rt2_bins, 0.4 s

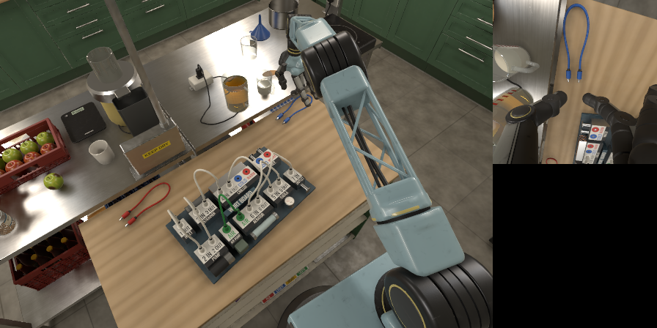R 921 -273 192, 1 8 -100, -96 -29 -4, 26, tips 0 -26 176, 30 123 159, 0 24 178, -30 122 159. Base. Camera 121 306 1087, 51 -22 -83, -48 -87 -7

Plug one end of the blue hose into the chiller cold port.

0 128 128 104 128 128 128 210 128 128 128 128 128 128 128 128 128 128 128 128 128 128 128
